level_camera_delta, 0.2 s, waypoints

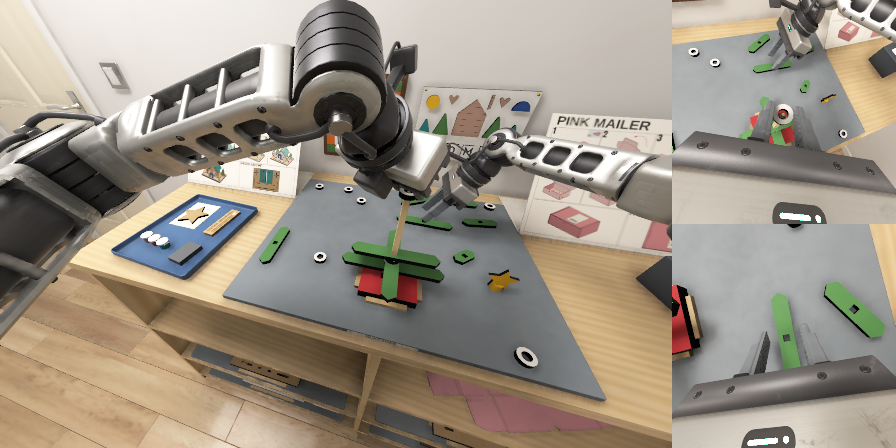R 239 347 475, -48 86 16, 31 0 95, 42. L 108 167 290, 51 70 50, 70 0 -71, 27. Base. Head 1 39. Camera 401, 0 63 77, 100 0 0

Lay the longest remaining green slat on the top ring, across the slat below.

R500516500 L500502500500500500473 B500500500 E500500
